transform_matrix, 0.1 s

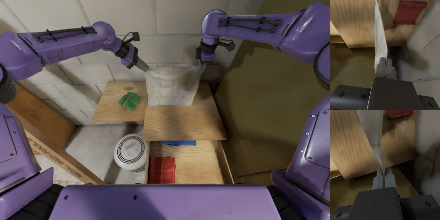R 631 -190 1191, 24 -8 -97, 97 1 24, 6. L 632 99 1193, 19 -62 -76, 97 0 24, 2. Base. Head 0 54. Camera 123 0 1530, 58 0 -81, 0 -100 0
right matrix: 0.015 0.971 0.240 0.631 0.996 0.006 -0.084 -0.190 -0.083 0.240 -0.967 1.191; gripper: 0.006
left matrix: 0.150 0.970 0.189 0.632 0.786 -0.002 -0.618 0.099 -0.599 0.241 -0.763 1.193; gripper: 0.002
base: 0.000 0.000 0.000
head: -0.001 0.949

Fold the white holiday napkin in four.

right matrix: 0.023 0.971 0.239 0.632 0.993 0.006 -0.120 -0.193 -0.118 0.240 -0.964 1.192; gripper: 0.000
left matrix: 0.149 0.971 0.189 0.631 0.786 -0.001 -0.618 0.099 -0.599 0.241 -0.763 1.193; gripper: 0.000
head: -0.001 0.946
